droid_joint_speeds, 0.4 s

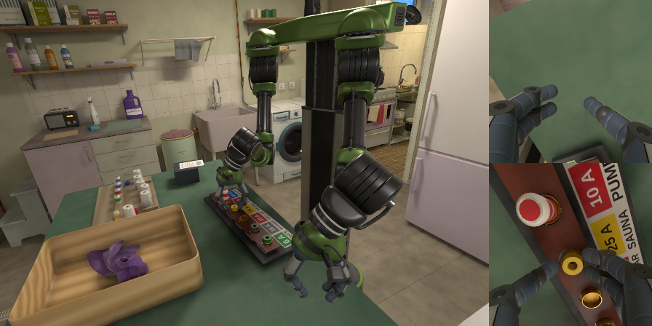R joints -40 16 107 -37 -104 -128, 483 34 57, -3 0 -100, -88 47 2, 27, tips 0 -22 145, 12 22 146, -12 22 146. L joints 33 34 89 39 -104 125, 598 471 113, 0 0 -100, 77 -63 0, 30, tips 0 24 145, 12 -23 147, -12 -23 147. Torso joints 593. Base. Camera 902 685 529, -55 -74 -38, -78 62 -7

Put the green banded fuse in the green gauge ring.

[0.08, 0.15, 0.10, -0.01, -0.16, -0.21, 0.78, 0.000, 0.000, 0.000, 0.000, 0.000, 0.000, 0.000, 0.000, 0.000, 0.00, 0.00, 0.00, 0.00, 0.00, 0.00, 0.76, 0.000, 0.000, 0.000, 0.000, 0.000, 0.000, 0.000, 0.000, 0.000, 0.000, 0.000, 0.000, 0.000]
